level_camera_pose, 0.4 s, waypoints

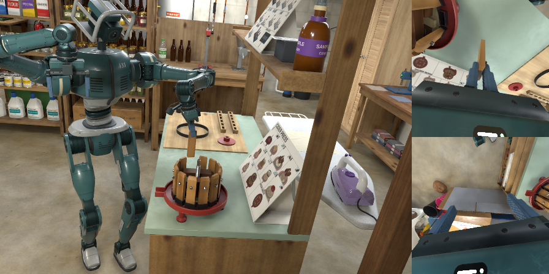R -456 389 1156, 0 100 0, 94 0 34, 110. L -4 575 1315, 22 97 7, -30 0 95, 11. Base. Camera 798, 4 41 91, 100 -9 0
R386597539500600500594500534110 L499644579522597507470500595011 B500500500

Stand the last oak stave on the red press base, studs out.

L499644579522597507470500595000 B572455500
